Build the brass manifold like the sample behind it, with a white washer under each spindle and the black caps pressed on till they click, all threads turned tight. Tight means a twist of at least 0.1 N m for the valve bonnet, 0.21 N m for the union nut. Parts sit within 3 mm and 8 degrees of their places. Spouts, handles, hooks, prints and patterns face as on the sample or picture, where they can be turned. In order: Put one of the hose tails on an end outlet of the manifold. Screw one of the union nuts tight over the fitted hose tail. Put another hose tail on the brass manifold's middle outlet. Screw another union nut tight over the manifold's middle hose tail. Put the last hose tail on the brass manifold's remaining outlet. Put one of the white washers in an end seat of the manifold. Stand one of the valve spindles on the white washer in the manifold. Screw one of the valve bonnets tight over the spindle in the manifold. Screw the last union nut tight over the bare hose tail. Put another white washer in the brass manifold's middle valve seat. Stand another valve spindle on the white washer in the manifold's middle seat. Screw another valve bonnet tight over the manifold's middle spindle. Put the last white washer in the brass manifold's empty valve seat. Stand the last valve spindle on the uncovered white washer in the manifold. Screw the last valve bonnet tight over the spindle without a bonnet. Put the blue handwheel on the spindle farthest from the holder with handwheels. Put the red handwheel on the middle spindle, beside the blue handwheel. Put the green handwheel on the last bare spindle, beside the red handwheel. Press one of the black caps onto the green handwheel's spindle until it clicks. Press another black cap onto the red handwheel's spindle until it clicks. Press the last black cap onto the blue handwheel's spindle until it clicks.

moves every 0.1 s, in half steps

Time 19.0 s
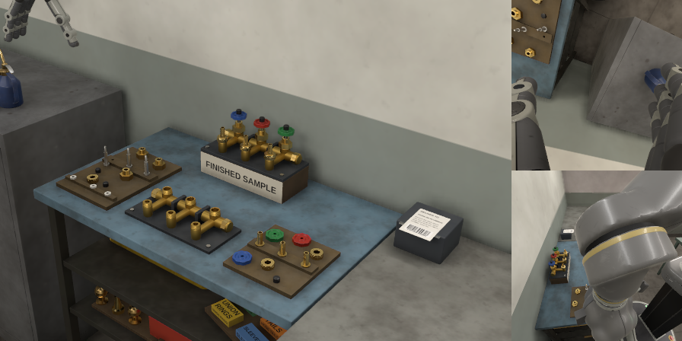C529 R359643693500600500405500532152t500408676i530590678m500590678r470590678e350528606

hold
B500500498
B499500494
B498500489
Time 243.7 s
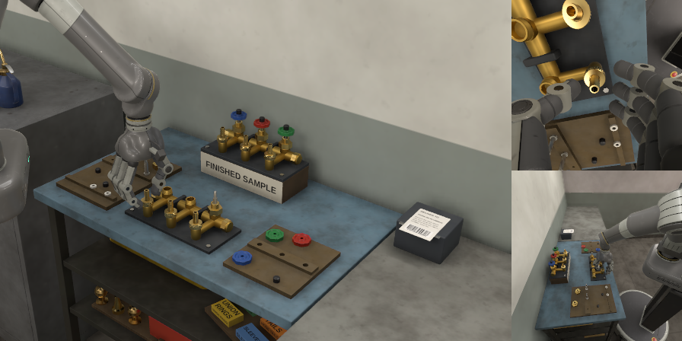C529 R434713608500600500421500439042t500467676i530530678m500532679r470530678e361582624

R431490547499478502500
R426498549499478502500
R429504546499480502500
R437508543500484500500
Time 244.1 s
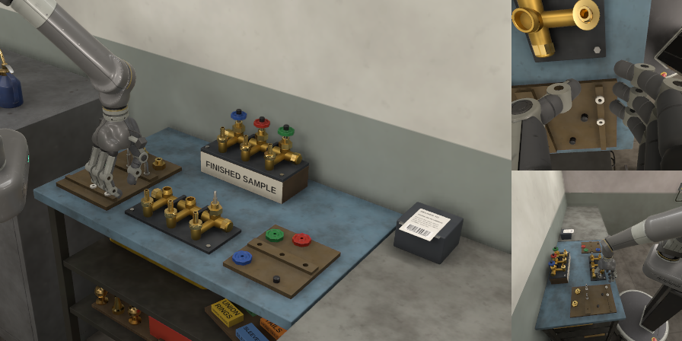C529 R420712618499600499430499428042t500467676i530530678m500532679r470530678e346579620

R447512534500486500500
R456514526499486502500
R471516519499488502500
R482516513500492500500
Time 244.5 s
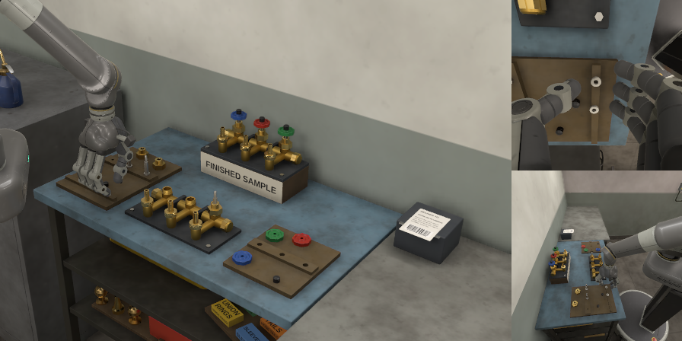C529 R410716624499600498439498421042t500467676i530530678m500532679r470530678e338580619

R492510505500496500500
hold
hold
R502514501t500505500i500495500m500494499r500495500
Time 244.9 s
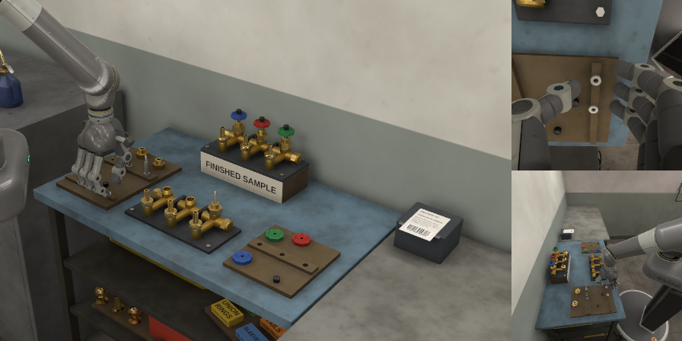C529 R410717625499600498440498420042t500467676i530530678m500532679r470530678e338580619

R500528500t500512500i500488500m500487499r500488500
R500528500t500512500m500487500
R502520501502498501500t500512500i500488500m500488500r500488500
R501510498t500501500i500499500m500499500r500499500
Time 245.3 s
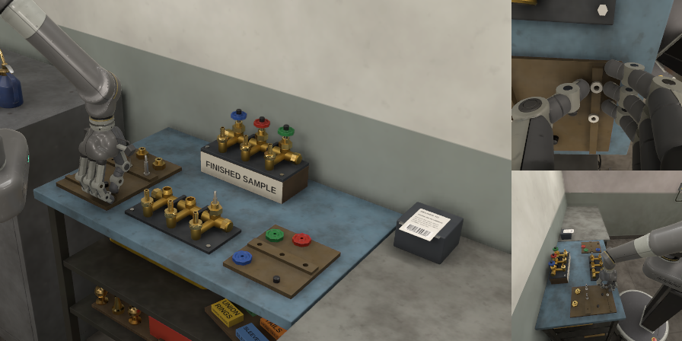C529 R410723625499600499440498420015t500479676i530517678m500518678r470517678e340584622

R501502498500500500500t500504498i500498499m500498499r500498499
Rt500506498i500497499m500497499r500497499
Rt500508498i500495499m500496499r500495499
Rm500496499
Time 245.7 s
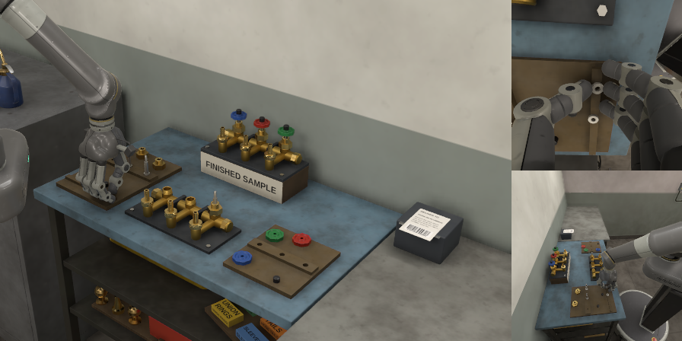C529 R410723625499600499440498420013t500483675i530514677m500519678r470515677e340584622

Rm500494498
Rm500493498r500498500
Ri500499500m500492498
R500498500m500494499
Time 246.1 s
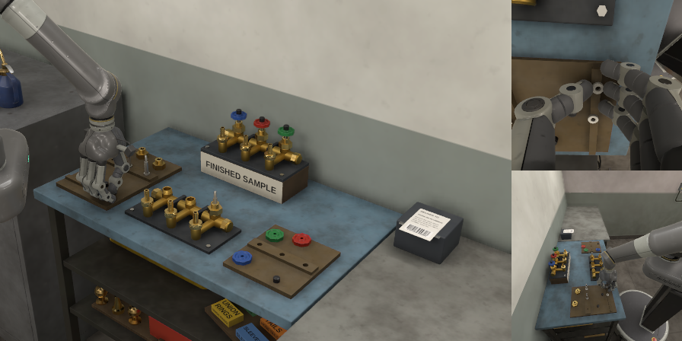C529 R410722625499600499440498420012t500483675i530513677m500519678r470514677e340584622

R503482499500494500500t500503499m500495498
R511464498500484500500t500502500m500495498r500500499
R534448489503468499500t500501500r500501500
R556442480503454499500i500501501
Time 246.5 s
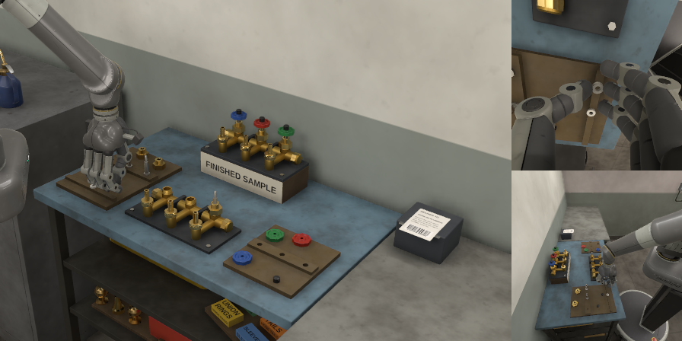C529 R413715624500600499452499413013t500482675i530513677m500519678r470513677e343578618

R573448476503448499500
R586458475503446499500
R591468472502446501500
R592478470502446501500t500501500e587484483
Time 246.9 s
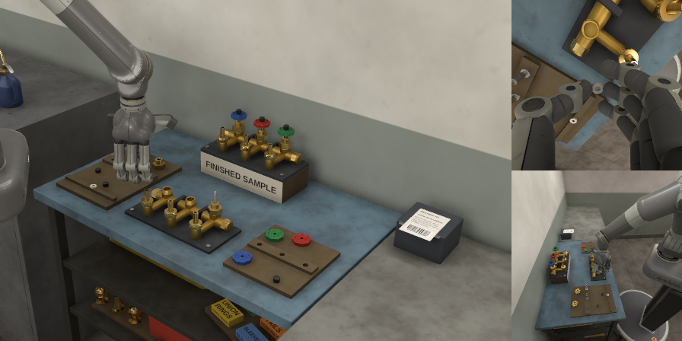C529 R434705617499600502496502400013t500482675i530514678m500519678r470514677e360568612

R595486469503444499500e589490484
R595492469504444500500e594496482
R592500470504444500500
R585510472504446501500t500502499m500496499
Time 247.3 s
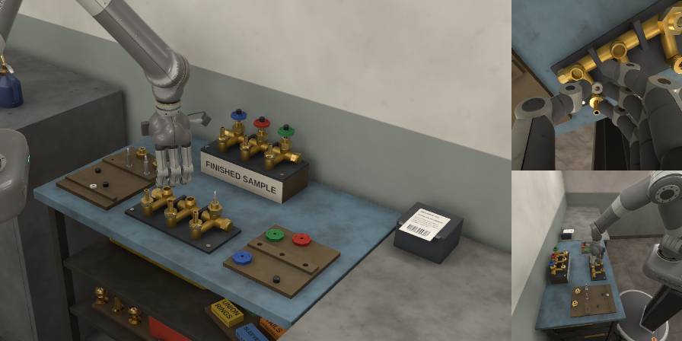C529 R453704611498600504534504406013t500481676i530514678m500518678r470514677e381567608

R568520478502452501500
R553528484503458499500
R531530490503468499500
R515528495502480501500
